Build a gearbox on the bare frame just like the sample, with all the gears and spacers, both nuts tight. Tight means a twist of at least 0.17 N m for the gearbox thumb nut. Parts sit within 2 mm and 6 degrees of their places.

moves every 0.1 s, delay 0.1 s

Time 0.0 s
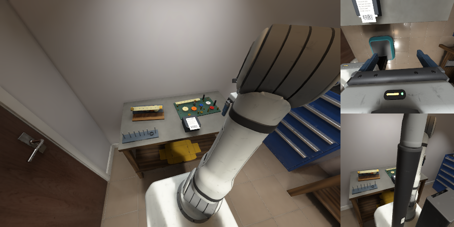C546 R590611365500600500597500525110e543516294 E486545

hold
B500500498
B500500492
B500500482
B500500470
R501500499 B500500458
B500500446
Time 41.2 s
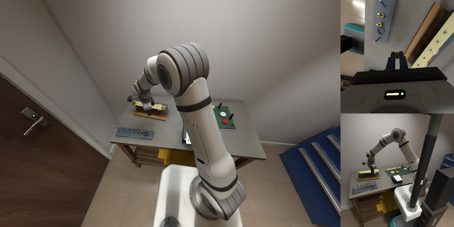C551 R464648373501600500475500597010e509533313 E508551

R452505472499519500500
R453509472499517500500
R456514474500516501500
R466519480500512501500
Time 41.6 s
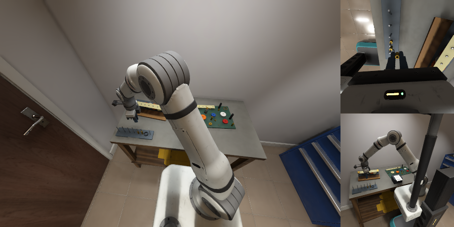C551 R444651361501600500501500600010e498536310 E508551

R480521489500507501500
R492519496500503500500
R498513499
R500506500
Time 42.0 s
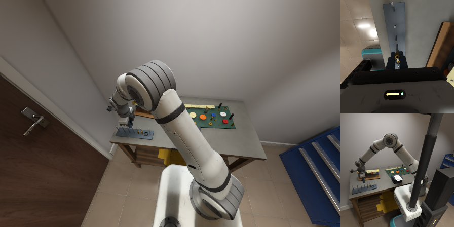C551 R436659357500600500511500599010e491541309 E508551

R501503500
hold
hold
hold
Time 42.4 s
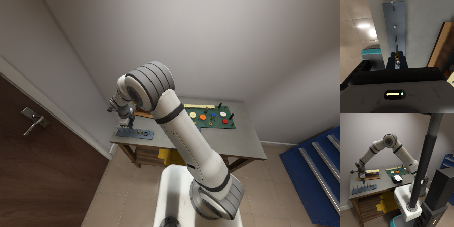C551 R437661357500600500511500599010e490542310 E508551

hold
R500500500
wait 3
R500502500
R501505500
R501506500
R500504499
R500503499
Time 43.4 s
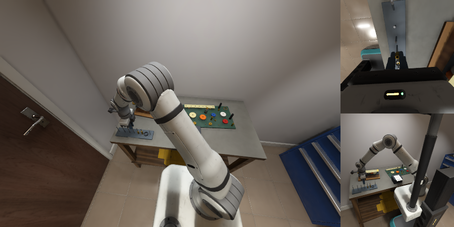C551 R437662357500600500511500599010e489543311 E508551

R500504500
hold
hold
R500500500
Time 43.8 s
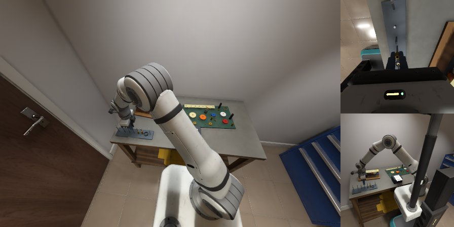C551 R437664357500600500511500599010e489544311 E508551

hold
R500501500
R500506500
R500513500
R500522500
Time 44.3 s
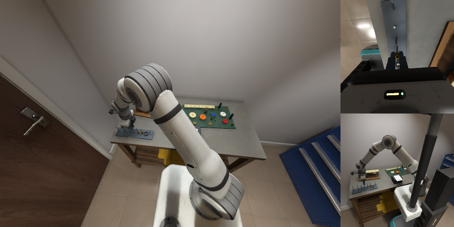C551 R437666357500600500511500599010e488544311 E508551

R500529500
R500530500
R500526500
R500518500500500501500
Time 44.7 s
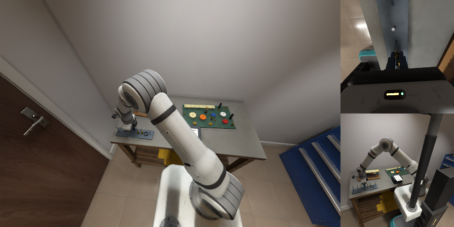C551 R437677357501600500511500599010e485550315 E508551

R500510500
hold
hold
R500502499500500500515
hold
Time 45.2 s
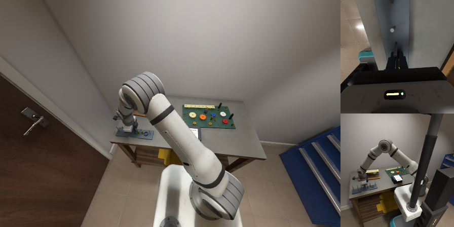C551 R437680357500600500511500599010e483553316 E508551

hold
hold
hold
hold
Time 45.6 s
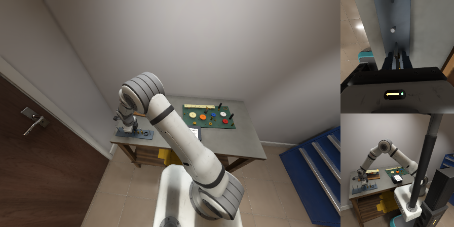C551 R437681357500600500511500599025e483553316 E508551

R500496500
R500491500
R500479500
R500466500
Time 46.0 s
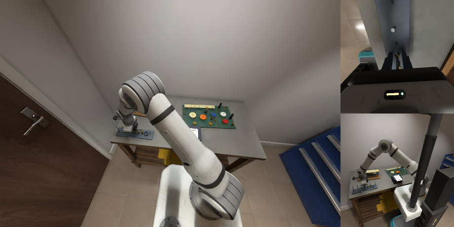C551 R437679357500600500511500599025e484552316 E508551

R500454501
R500447500
R502445501
R504445502
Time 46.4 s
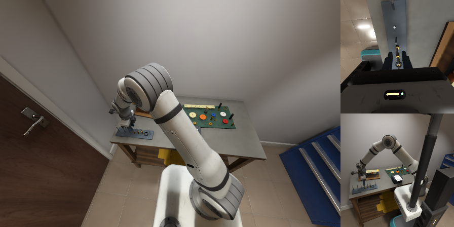C551 R437662357499600500511500599025e490542310 E508551

R516454508
R532469515
R545486521
R550497524
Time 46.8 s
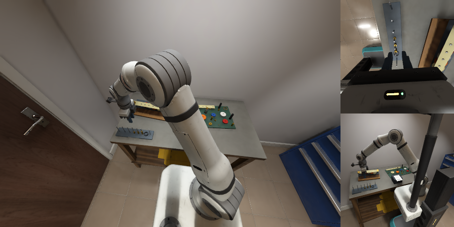C551 R444643360499600500511500599025e500533306 E508551

R551503524
R551505524
R550506524500499499500
R550506524
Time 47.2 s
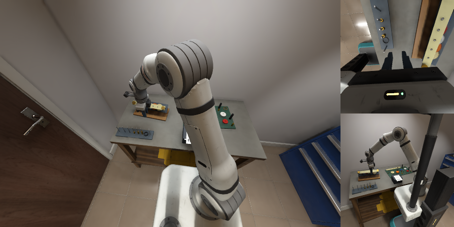C551 R465643370499600500511500599025e510530309 E508551

R550506524
R551506523
R551506523
R551506524
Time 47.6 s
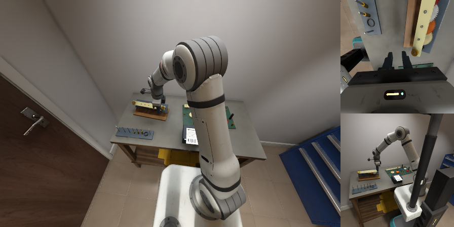C551 R486646380500600500510500600025e518530314 E508551

R550507524
R550506524501499500500
R550506524
R551507524
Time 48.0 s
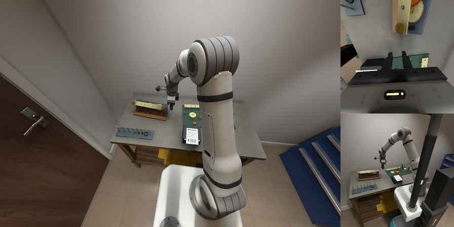C551 R507648390500600500509500600025e527532320 E508551

R548512522
R544520521
R533532515
R517543508
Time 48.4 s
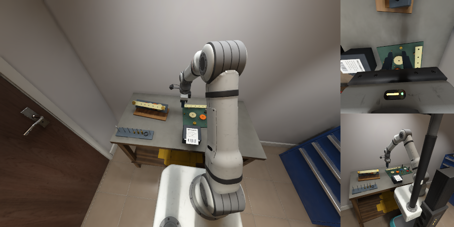C551 R527654400499600500509500600025e536537328 E508551

R504543502
R499534499
R499522499
R500513499
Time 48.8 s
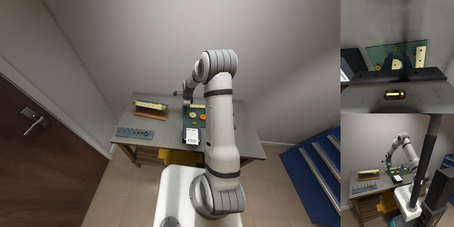C551 R532670402500600500509500600025e538545337 E508551

R500507500
R500504500
hold
hold
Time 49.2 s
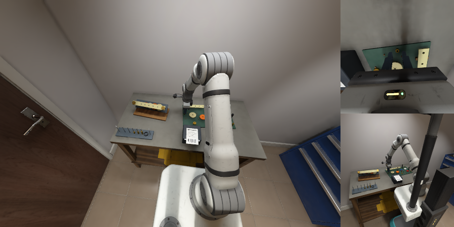C551 R532674402500600500509500600025e537547339 E508551

hold
R500504500
R500509500
R500515500
R500516500
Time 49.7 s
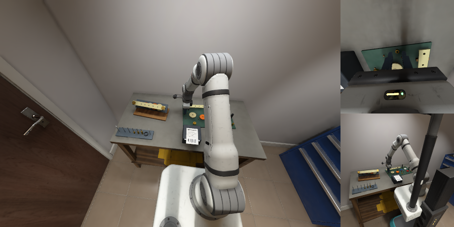C551 R532676402500600500509500600025e537549340 E508551

R500513500
R500507500
R500503500
hold
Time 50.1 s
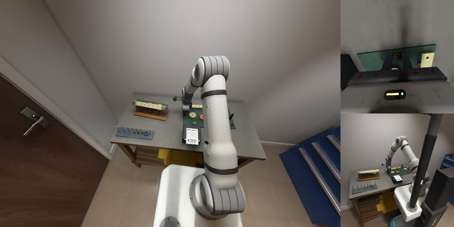C551 R532681402500600500509500600025e537552342 E508551

hold
hold
R500499500500500500475
hold
hold
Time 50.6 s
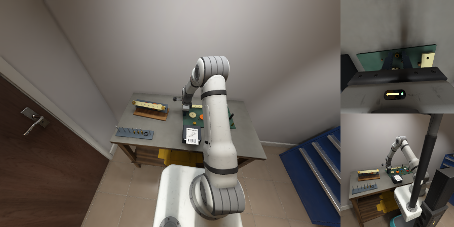C551 R532682402500600500509500600025e537552343 E508551

hold
hold
hold
R500498499
R500494499
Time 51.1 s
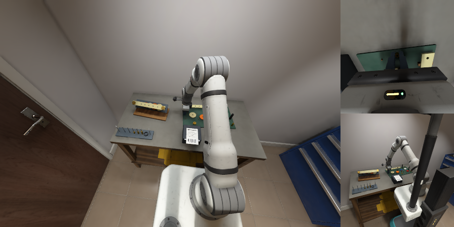C551 R532682402500600500509500600010e537552343 E508551

R500485500
R500473500
R500460500
R500449500
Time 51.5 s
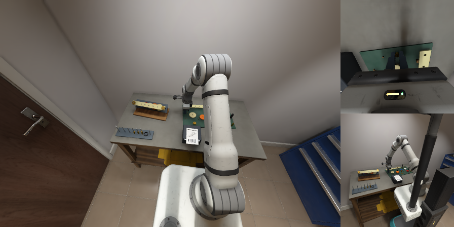C551 R532676402500600501509500600010e537548339 E508551

R498444499
R495443498499500500500
R484452494
R467467487
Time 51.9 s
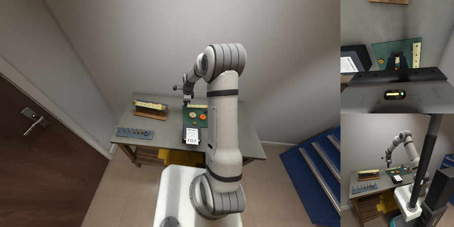C551 R531653402500600500509500600010e538537329 E508551

R454484480
R448495477
R447502477
R447505477
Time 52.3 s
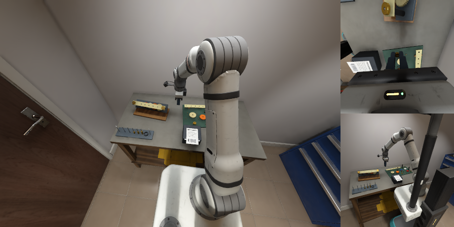C551 R514644394500600500509500600010e531532321 E508551

R447506477
R447505477500501500500
R447505477
R447505477
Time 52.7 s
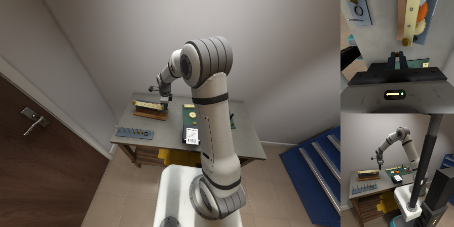C551 R491647385501600500509500600010e520531317 E508551

R447505478
R447506478
R447506477
R447505477500501501500
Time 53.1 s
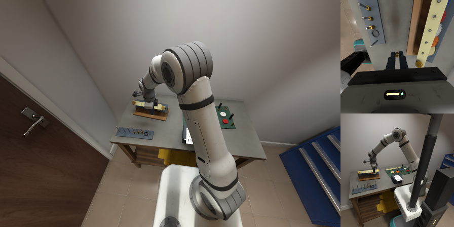C551 R469649375501600500510500600010e509534314 E508551

R447505477
R447506477
R448508478
R450511479
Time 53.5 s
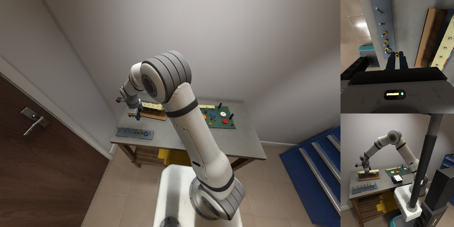C551 R447651366500600500511500599010e498538311 E508551

R459515482
R473519488
R486517495
R495512498
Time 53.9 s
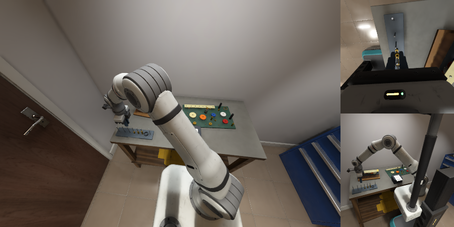C551 R430657358500600500511500599010e487544310 E508551

R499507499
R501503500
R501502500
hold
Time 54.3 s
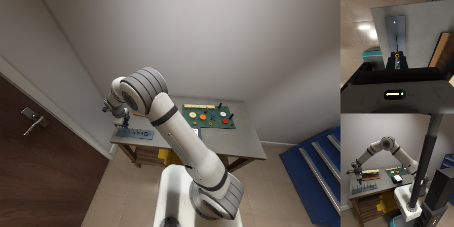C551 R428661358500600500511500599010e485546311 E508551

R500500500
hold
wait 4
R500502500
R500504500
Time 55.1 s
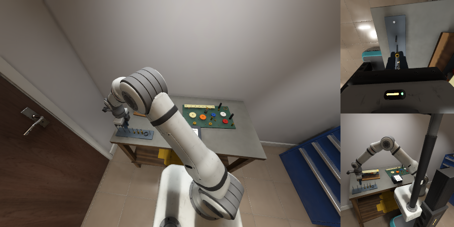C551 R428661358500600500511500599010e485547311 E508551

R500504500
R500504500
R500504500
R500504500
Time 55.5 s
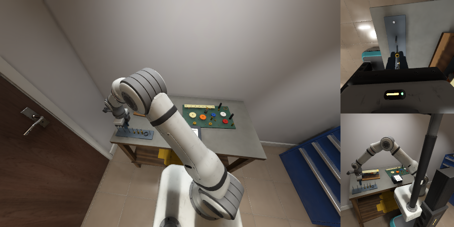C551 R428663358500600500511500599010e485547311 E508551

hold
hold
hold
R500506500
R500514500
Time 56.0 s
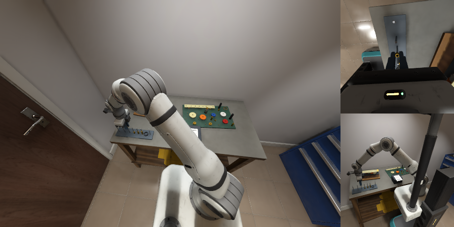C551 R428664358500600500511500599010e485548312 E508551

R500524500
R500529500
R500530500
R500526500
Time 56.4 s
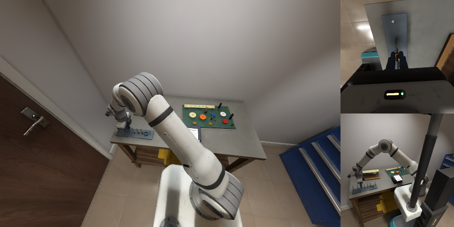C551 R428673358500600500511500599010e482552314 E508551

R500517500
R500510500
hold
hold
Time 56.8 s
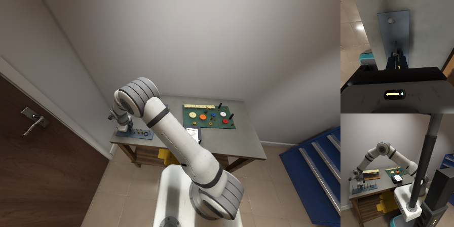C551 R428681358500600500511500599010e479557316 E508551

R500502500500500500540
R500502500500500500540
R500502500500500500540
R500501500500500500540
R501499499500500500540
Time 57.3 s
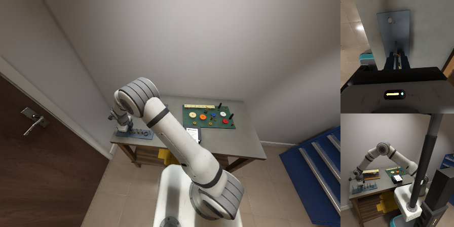C551 R428681358500600500511500599022e479557316 E508551

R501499499500500500540
R500500500
hold
hold
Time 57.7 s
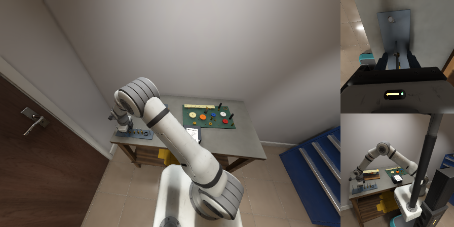C551 R428681358500600500511500599058e479557316 E508551

hold
hold
R500499500
R500497500
R500492500
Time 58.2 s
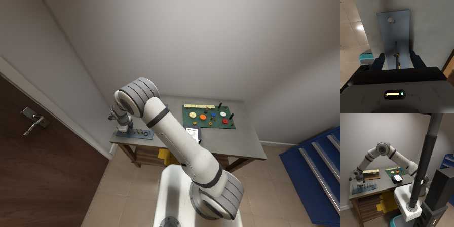C551 R428681358500600500511500599071e479557316 E508551

R500484500
R500469500
R500456500
R500448500
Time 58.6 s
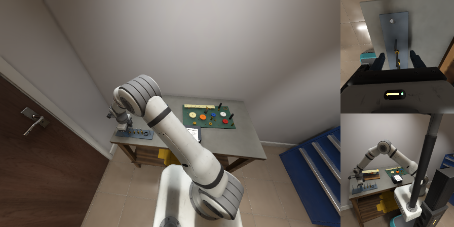C551 R428674358500600500511500599071e482553314 E508551

R501445500
R506445502
R515449505
R531465510
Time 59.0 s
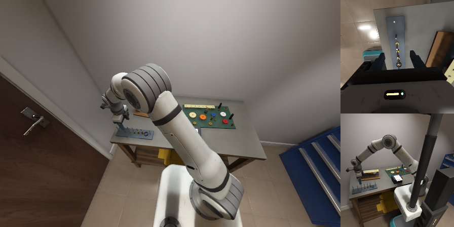C551 R429652358499600500511500599071e489542308 E508551

R545482514
R553495518
R554501518500501499500
R554504517
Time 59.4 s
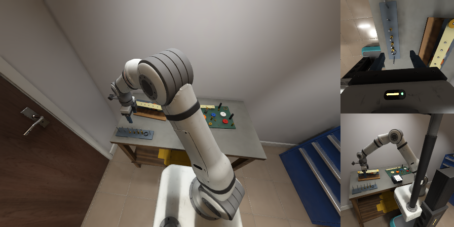C551 R446642364499600500511500599071e501533307 E508551

R554505517
R555505518
R555505518
R554505518
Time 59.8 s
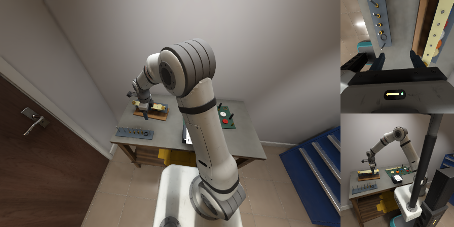C551 R469644371500600500512500599071e511530310 E508551

R554505517500501500500
R554505517
R555506517
R554506518
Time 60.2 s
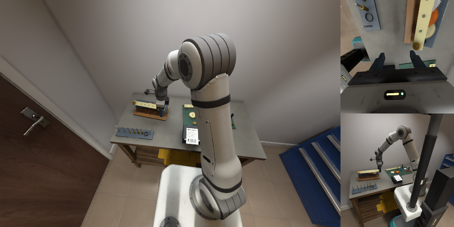C551 R492646378499600500512500599071e521529313 E508551

R554506518
R554505518
R555505518
R554505518500501499500
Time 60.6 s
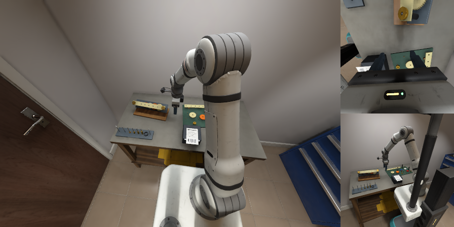C551 R515649386499600500512500599071e531529318 E508551

R554506518
R553510517
R550516516
R535529511
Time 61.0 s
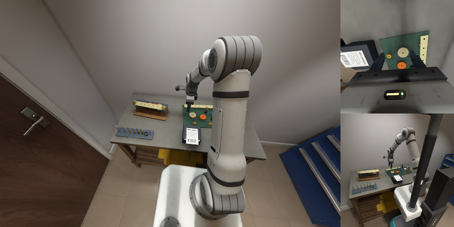C551 R537652393500600500513501599071e541533323 E508551

R519540506
R507539502
R502530501
R500519500
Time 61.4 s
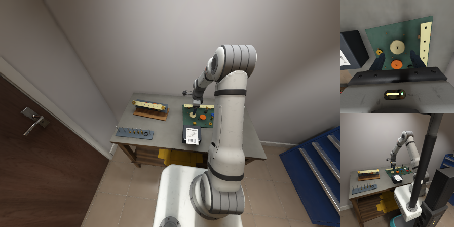C551 R548666397500600499513501599071e546540332 E508551

R499510499
R500505499
R500502500
hold
